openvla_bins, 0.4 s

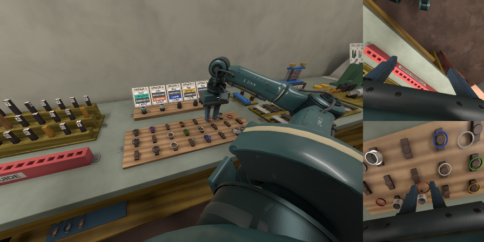R 130 -15 536, -1 82 58, -96 16 -24, 27. L -426 82 102, 0 82 57, -67 42 -61, 110. Base. Head -48 35. Camera 333, 0 -82 -57

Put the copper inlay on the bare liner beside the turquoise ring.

68 94 145 128 128 128 58 128 128 128 128 128 128 255 128 128 128 128 128
